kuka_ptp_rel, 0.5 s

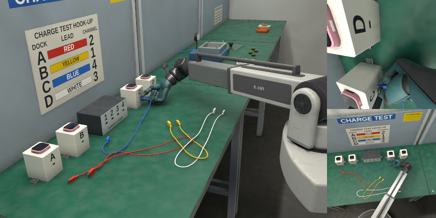R joints 52 83 256 53 -81 83, 673 -484 46, 82 57 -1, 3 -7 -100, 0, tips 12 45 120, 16 64 122, 6 33 71, -9 29 64, -18 31 56. Torso joints 568. Base. Camera 344 895 590, 15 -90 -40, -99 -15 -3

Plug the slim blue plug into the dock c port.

GRIP(9.9)
SET_thumb({thumb_x 2.9, thumb_y -19.3, thumb_z 1.8})
SET_index({index_x -0.5, index_y 10.4, index_z 0.7})
SET_middle({middle_x 0.4, middle_y 1.1, middle_z 8.1})
SET_ring({ring_x 0.9, ring_y 0.4, ring_z 7.4})
SET_little({little_x 0.6, little_y -0.1, little_z 6.7})
